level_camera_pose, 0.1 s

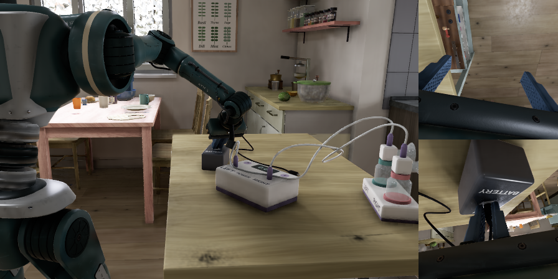R 30 302 1151, -25 72 65, -94 0 -35, 12. L -315 123 1210, 0 100 0, -98 0 19, 110. Base. Camera 374, 0 24 97, 100 -1 0
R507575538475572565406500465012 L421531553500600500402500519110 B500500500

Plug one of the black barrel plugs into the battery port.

R508576538476572565406500465000
